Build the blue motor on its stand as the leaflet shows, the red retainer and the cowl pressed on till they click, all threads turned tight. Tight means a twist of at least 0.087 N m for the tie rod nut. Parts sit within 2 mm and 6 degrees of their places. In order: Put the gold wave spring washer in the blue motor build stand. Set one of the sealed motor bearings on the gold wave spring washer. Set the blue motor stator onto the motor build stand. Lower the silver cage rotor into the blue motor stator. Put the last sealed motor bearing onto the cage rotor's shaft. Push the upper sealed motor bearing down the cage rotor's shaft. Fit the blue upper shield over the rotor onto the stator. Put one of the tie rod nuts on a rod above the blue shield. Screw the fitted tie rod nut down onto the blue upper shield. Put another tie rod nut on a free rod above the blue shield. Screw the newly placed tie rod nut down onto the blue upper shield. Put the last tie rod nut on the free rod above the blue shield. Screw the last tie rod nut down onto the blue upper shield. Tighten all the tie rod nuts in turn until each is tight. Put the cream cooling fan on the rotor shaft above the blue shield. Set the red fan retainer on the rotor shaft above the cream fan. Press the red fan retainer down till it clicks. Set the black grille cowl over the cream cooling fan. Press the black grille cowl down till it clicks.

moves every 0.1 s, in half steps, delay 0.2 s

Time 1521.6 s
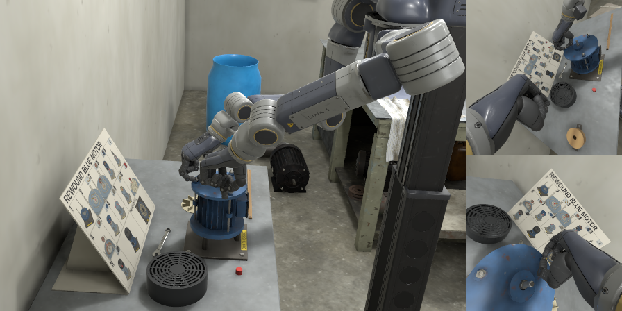C525 R484677580495600498406495465000t517535606i519555609m506545564r490542557l478542552e578639629 L505644505500600500570501428000t521456580i517452625m506456574r490460566l478461559e577550451

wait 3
R503504502501536498500
R503504502501574498500
R505504503500588500500
R503504502499590502500
R503504502500590500500
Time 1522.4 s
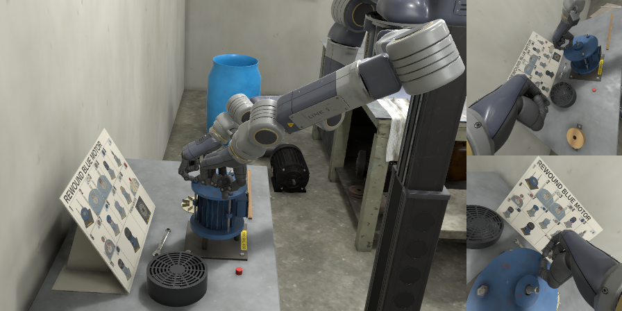C525 R484677580496600500400496491000t517535606i519555609m506545563r490543556l478541551e577639627 L505644505500600500570501428000t521456580i517452625m506456574r490460566l478461559e577550451

R503504502500584500500
R503502502502552501500
hold
R504504505500504500500
hold
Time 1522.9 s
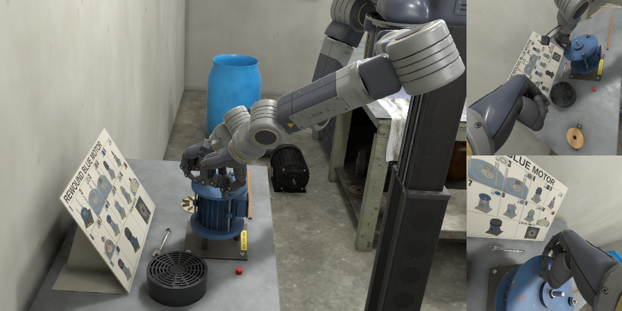C525 R485677580496600503418495557000t514535607i519555609m506545563r490543556l478541551e566635618 L505644505500600500570501428000t521456580i517452625m506456574r490460566l478461559e577550451

Rt508523484
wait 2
R504502505t504514492i502486491
Rt500501499i500498499
Rt500498500i500501500
Rt500497500i500503500
Rt500495500i500504500
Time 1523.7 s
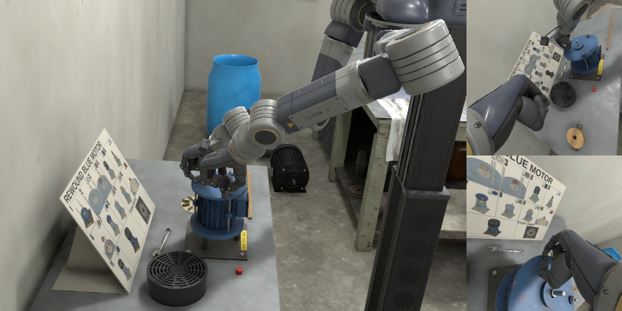C525 R485677580495600503420495560000t514535607i520555609m506545563r490543556l478541551e565635617 L505644505500600500570501428000t521456580i517452625m506456574r490460566l478461559e577550451

Rt501494501i499509500m500499502r500499502l500500501
Rt502498500i499506499m500499506r500498503l501498503
Ri499504499r500497505l501498505
R500494500t502501499m500500506r500499506l501499503
R502480501498496499500m500500505r500500504l500500502
